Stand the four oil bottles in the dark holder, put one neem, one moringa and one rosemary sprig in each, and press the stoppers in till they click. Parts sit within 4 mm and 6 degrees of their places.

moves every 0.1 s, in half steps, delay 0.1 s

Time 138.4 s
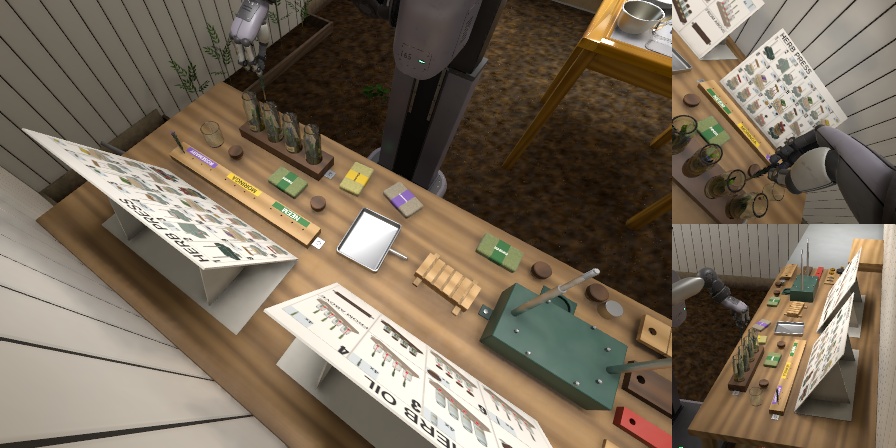C561 R462603401500600500442499419001t512532604i520547606m505544604r492535550e464575493

hold
hold
hold
R502522499t503504499
R499548498t503503499i499495498m501501500
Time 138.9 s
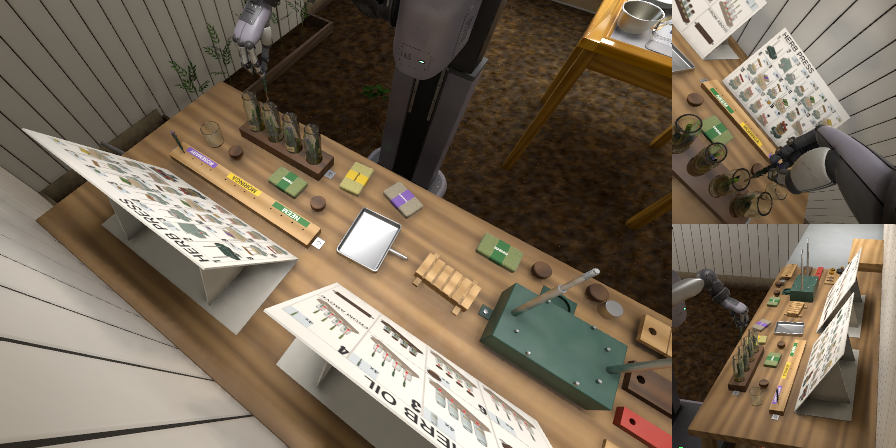C561 R463603401500600500442500419001t512532604i520547606m505544604r492535550e464575493

R497578500
R495594504r500500501
R497592505t502504499
R498578504
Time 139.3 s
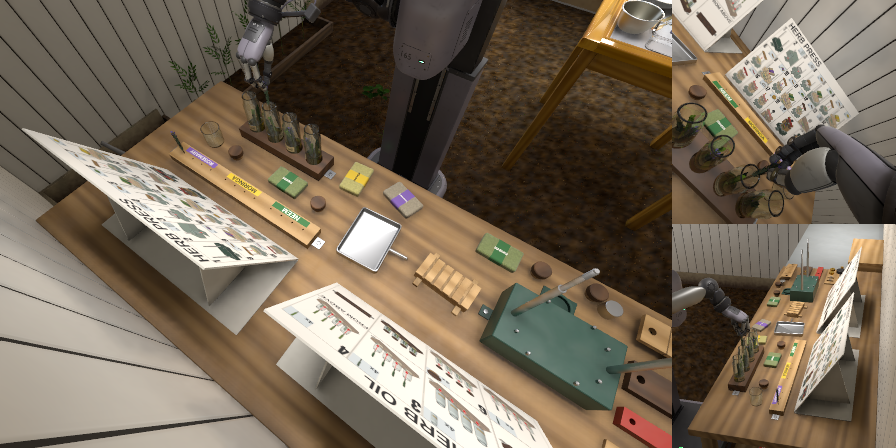C561 R462614401500600500442500419002t512531604i520547606m506545604r492535550e463579494

R500550503r500500501
R501526502t501504499i499496499
hold
Rt501503499
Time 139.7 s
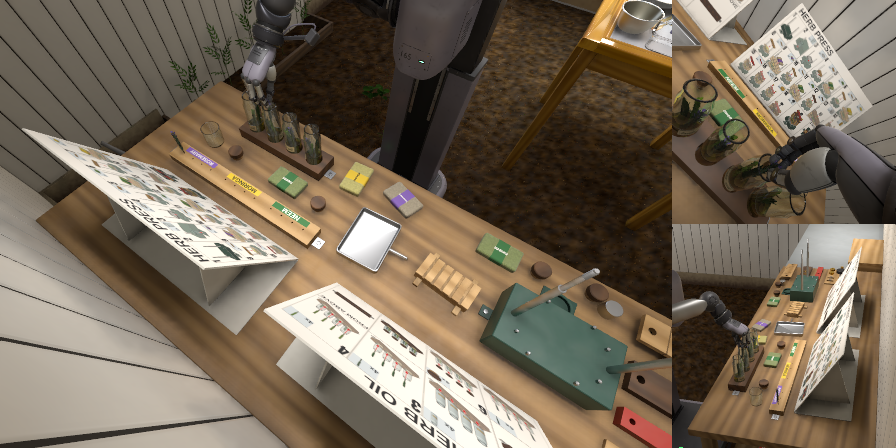C561 R461624402500600500442500419002t512531605i520547606m506545604r492535551e462583495

hold
hold
Rt501502499i500498499
R502498499t500501500i500501500
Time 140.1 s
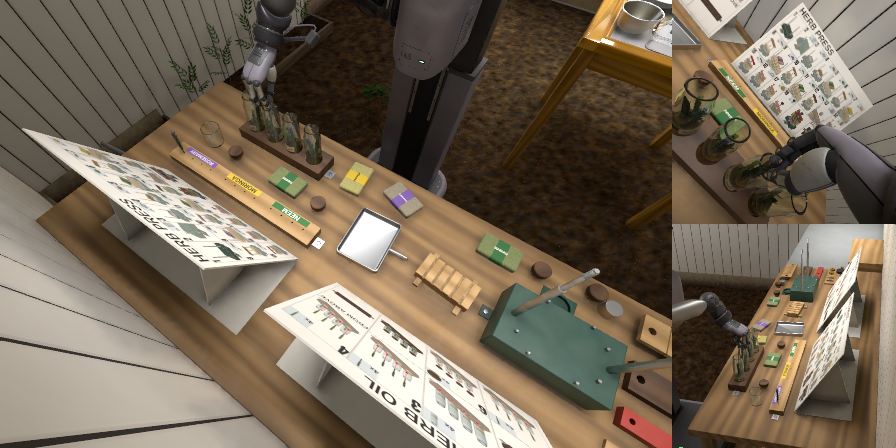C561 R461624402500600500442500419003t512530604i520547606m506545604r492535552e462583496

Rt500499500i500502500m500502500
Rt500497500i500503500m500503500
Rt500496500i500504500m500505500
Rt500492500i499508500m500508501r500500501
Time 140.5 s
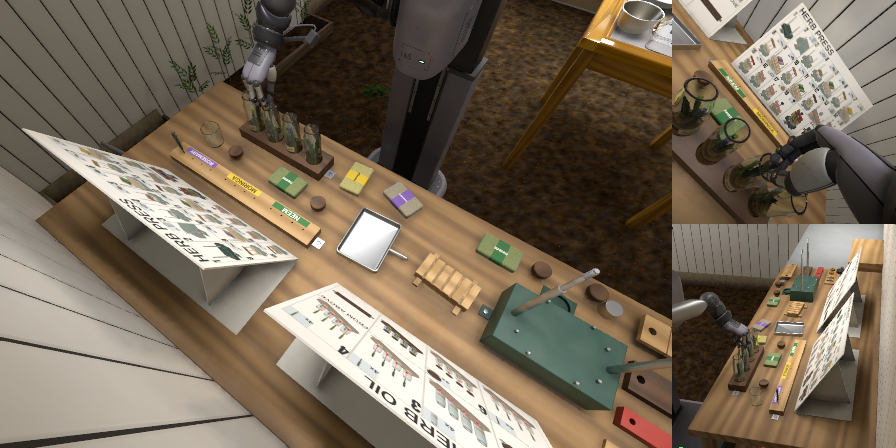C561 R461624402500600500442500419006t512529604i520549606m506546604r492535552e462583495

Rm500507501r500499502
Ri500504499r500499503
Rt501499500m500503500
Rr500500502
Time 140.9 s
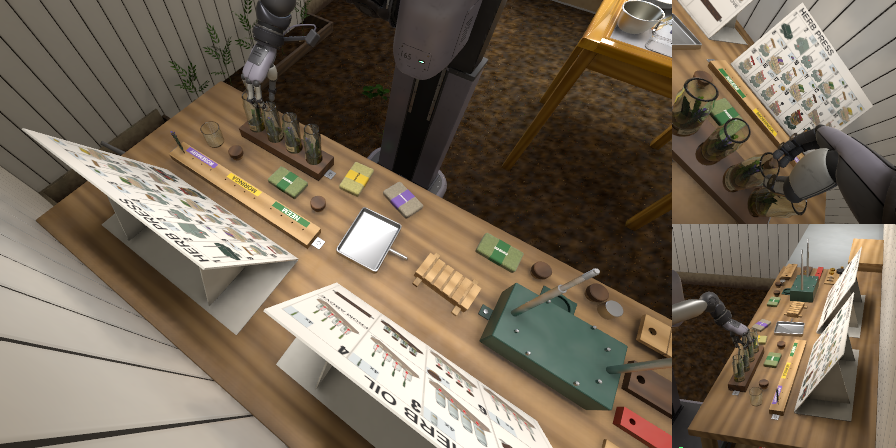C561 R461624402500600500442500419020t512522604i520556606m506554605r492534553e462583495

Rt500501500
Rt500501500
R499486498
R496464498
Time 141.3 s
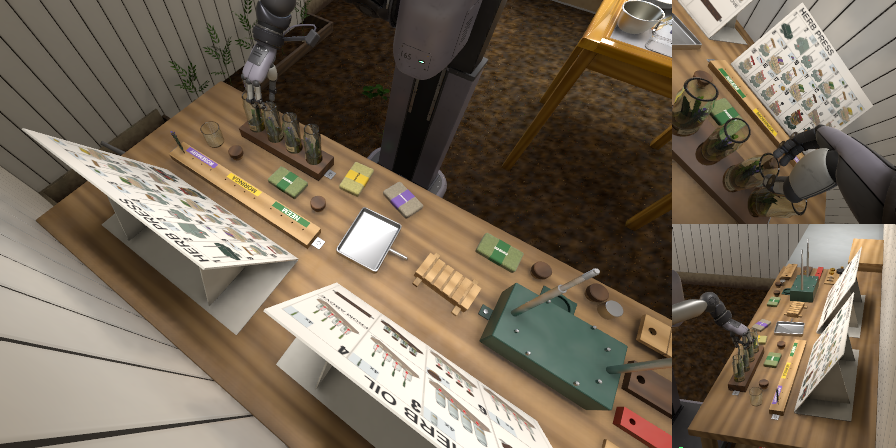C561 R461624402500600500442500419021t513523604i520556605m506556605r492534555e462583495

R474442493
R442432487
R407442479
R383466475
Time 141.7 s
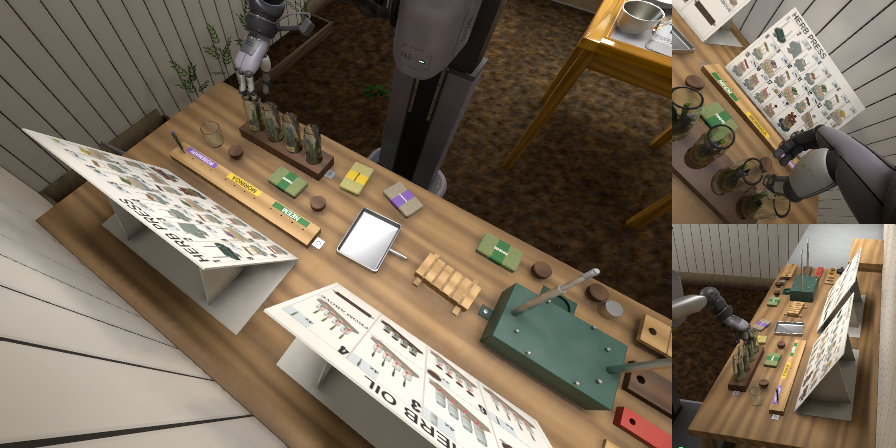C561 R457617401500600500442500419020t513523604i520556605m506556605r492534555e462581495

R368490471
R363506471
R361514472
R361520472
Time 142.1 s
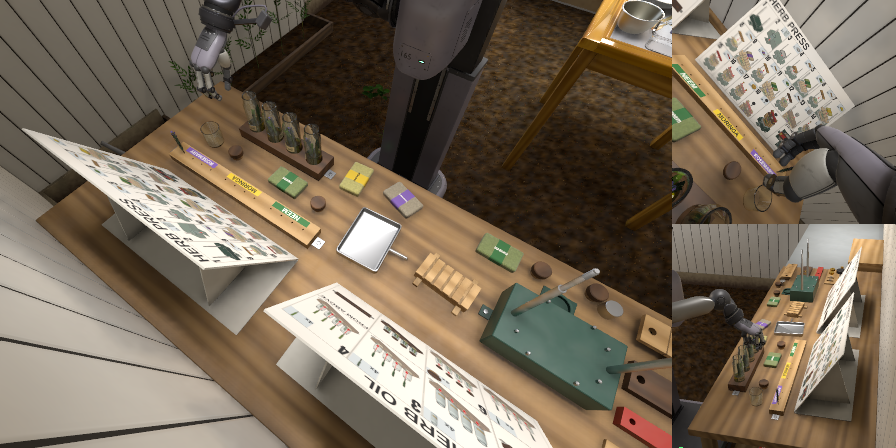C561 R437613396501600500442501419020t513523604i520556605m506556605r492534555e462579489

R372528473
R393536477
R418546483
R442554487
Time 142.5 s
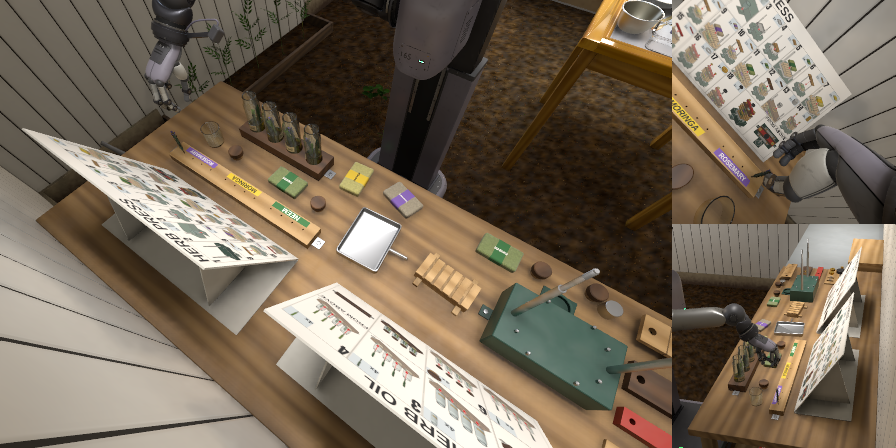C561 R415618392501600500442501419020t513523604i520556605m506556605r492534555e460579479

R460562491
R472568494
R483568495
R492564499
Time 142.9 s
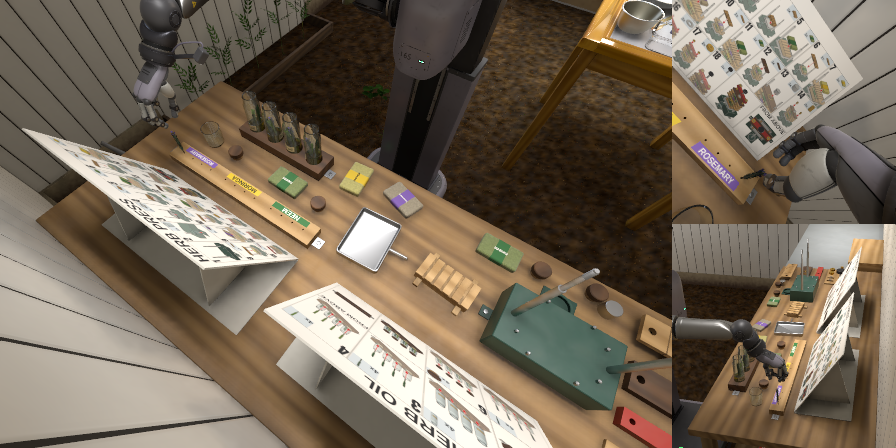C561 R407627390500600500442500419020t513523604i520556605m506556605r492534555e459583473

R497550500
R501530502
hold
hold
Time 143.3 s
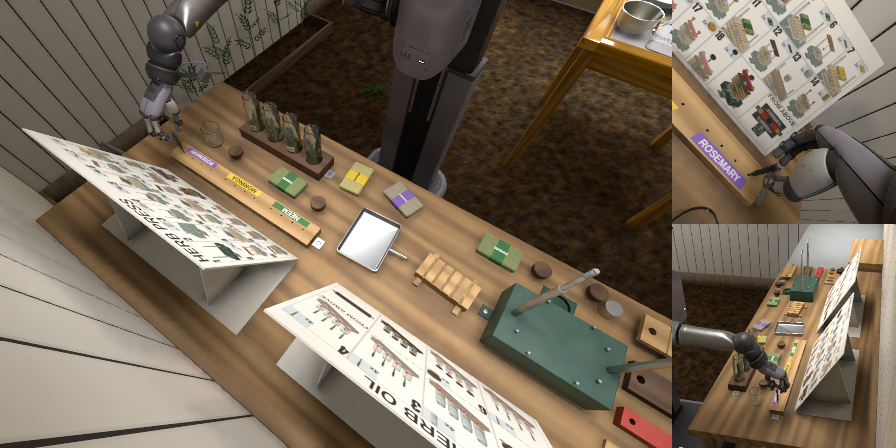C561 R405637390500600500442500419020t513523604i520556605m506556605r492534555e458586472

hold
hold
Rt500505500i500496500m500496500
hold
Ri500496500m500495500
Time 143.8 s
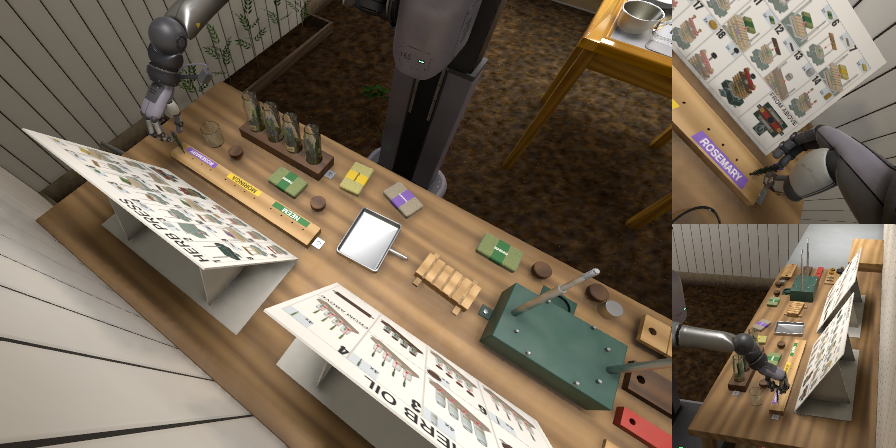C561 R405637390500600500442500419016t513525604i520554605m506554605r492534555e458586472

Rt500504500i500496500m500495500
Rt500504500i500496500m500495500
Rt500504500i500496500m500495500
Rt500504500i500496500m500495500
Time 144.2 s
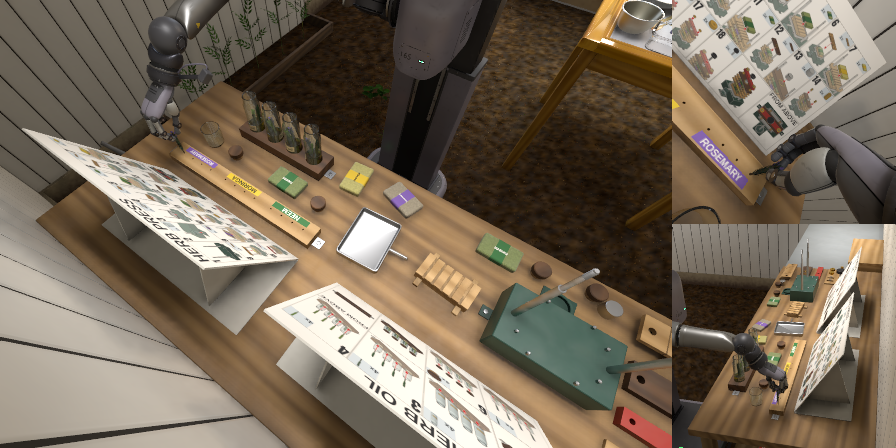C561 R405637390500600500442500419006t513530605i520549605m506548605r492534555e458586472

Rt500499500i500495500m499500500
Rt500499500i500495500
Rt500505499i499499500m500497499
Rt500508498i499500499m500496499r500500498
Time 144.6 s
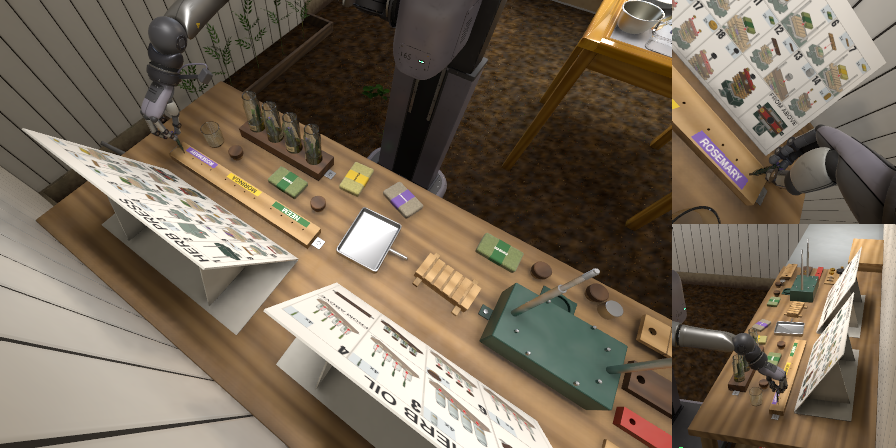C561 R405637390500600500442500419004t513529605i521545606m505547605r492534555e458586472

Rt500506498
R502486499i499498499m500496499r500500497
R502466499i499497499
R504436499
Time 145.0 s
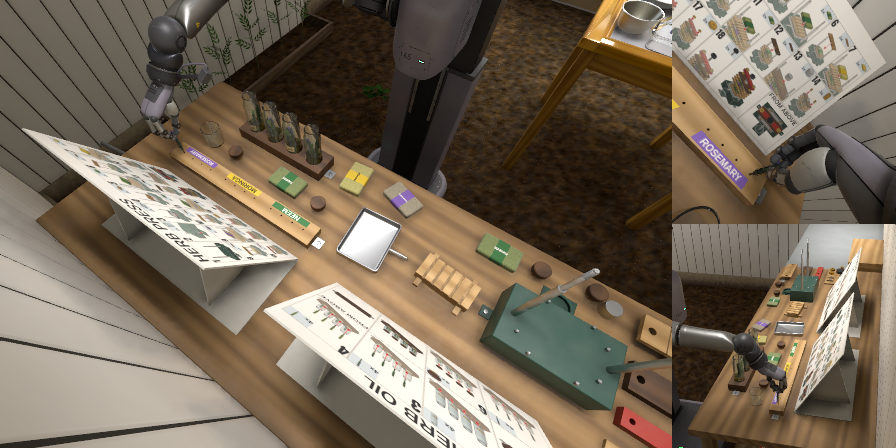C561 R405636390500600500442500419002t513531604i520547605m505545606r492534553e458586472

R507404502r500501499
R518384506
R532378515
R557386524
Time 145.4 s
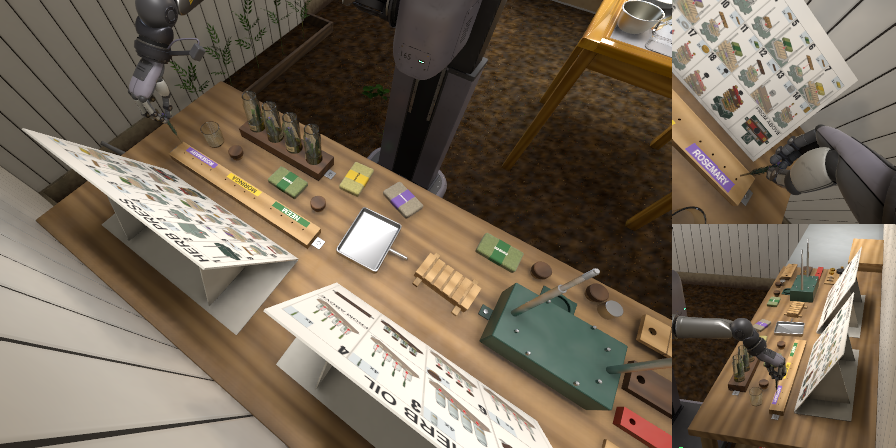C561 R407621390500600500442500419002t513531604i520546605m506545606r492535551e459582473

R578404535
R597424543t499506499r500500499
R610442549m499497498
R616454551t499507498m499496498
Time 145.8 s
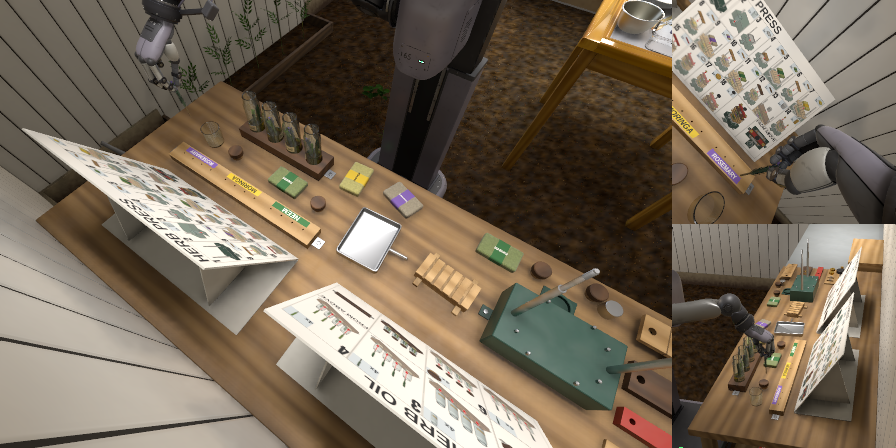C561 R419606396500600500442499419002t513531605i520546605m506545606r492535551e461576481

R619462551r500500499
R619472551
R615482549
R599500542
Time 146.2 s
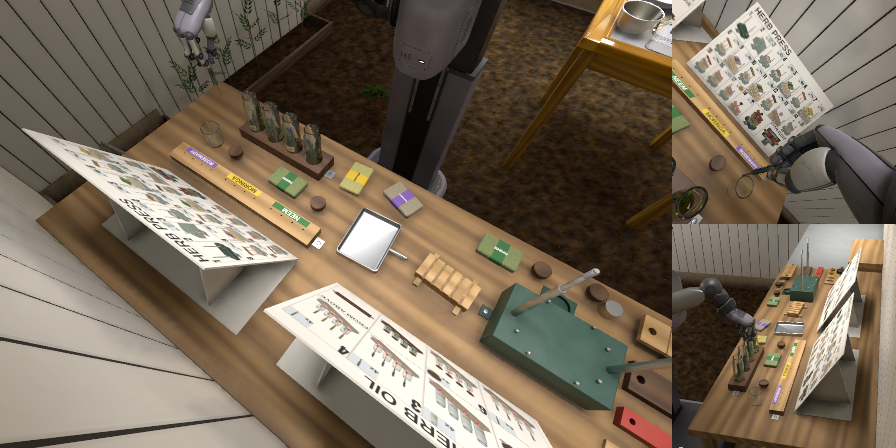C561 R438600404499600499442499419001t513532605i520546605m505545605r492535550e463578494

R572518530
R545526518
R523520507
hold
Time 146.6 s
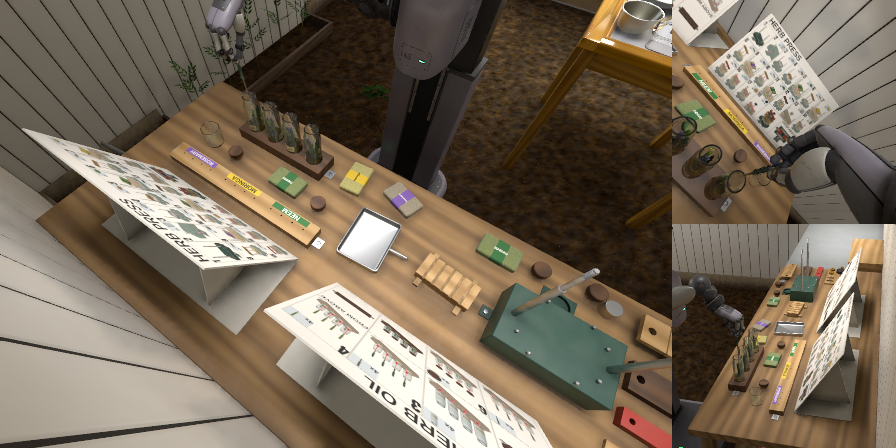C561 R449602409500600499442499419001t513532605i520546605m505545605r492535550e464582500

hold
hold
hold
R500522503t499505499i500499500
R498548504t498504499
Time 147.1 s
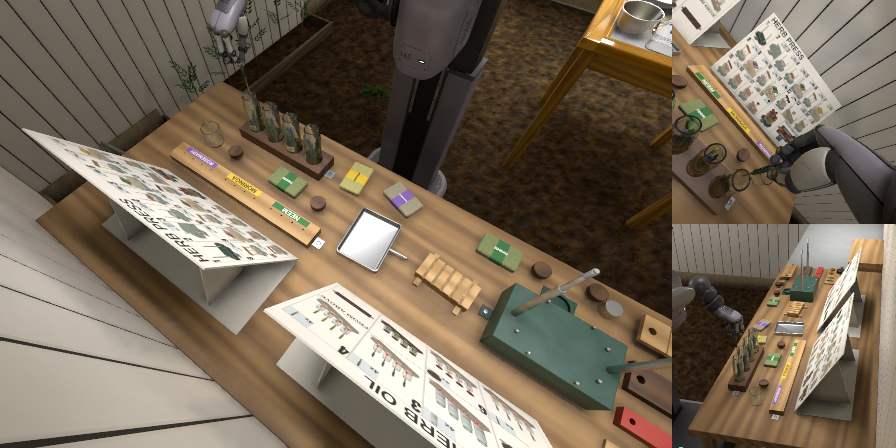C561 R450604410500600500442500419001t513532605i520547605m505545605r492535550e464583501

R497578505i500498499m500497498
R495594504r500500501
R497594502t499504499
R498578501
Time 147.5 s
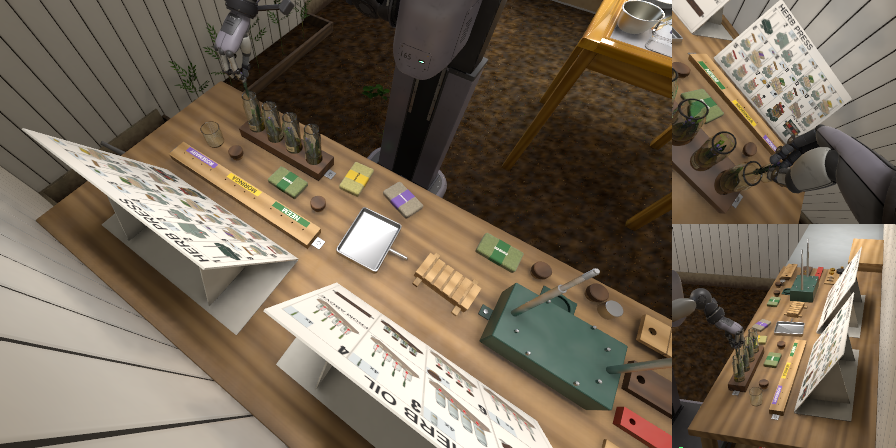C561 R449616410500600500442500419002t512532605i520546605m505545605r492535550e464588503

R500550500m500498499r500500501
hold
R502508499t500504499
Rr500500501
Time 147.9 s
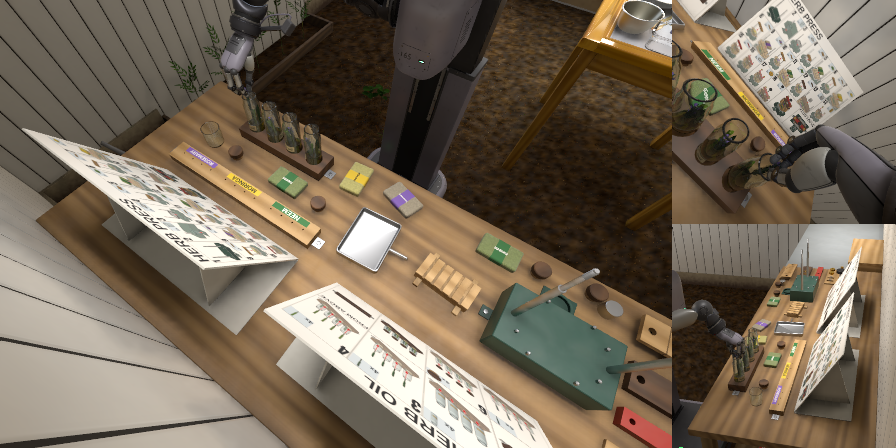C561 R449624411500600500442500419002t512531605i520546605m505545605r492535551e464592504

hold
hold
hold
Rt500502500i500499500m500499500
Rt499500500i500499500m500499500
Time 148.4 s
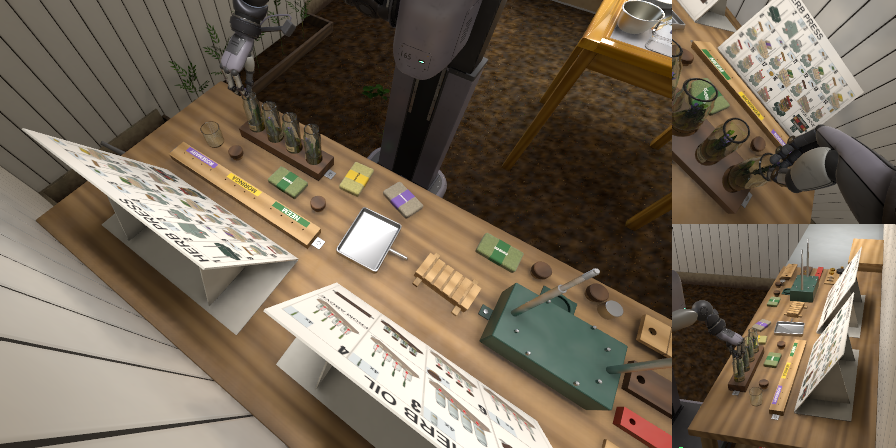C561 R449624410500600500442500419002t512531605i520546605m505545605r492535552e464592504

Rt500498500i500502500m500502500
Rt500497500i500503500m500503500
Rt500496500i500505500m500504500
Rt500491500i500508500m500509500r500500501
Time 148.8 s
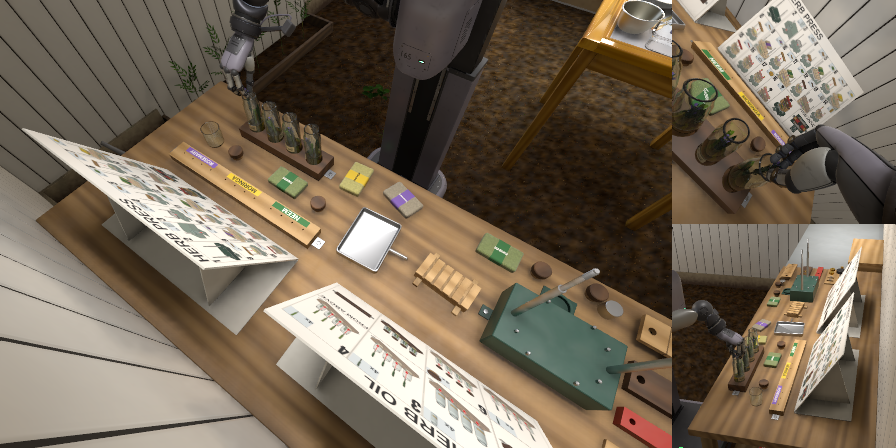C561 R449624410500600500442500419005t512530605i520548605m505547605r492535552e464592504

Rt500482499i500515500m500515500r500499502
Rt501474497i501517500m500522499r500499502
Rt501476497i500516500m500518500r500500502
Rt500491499i499509500m500509500
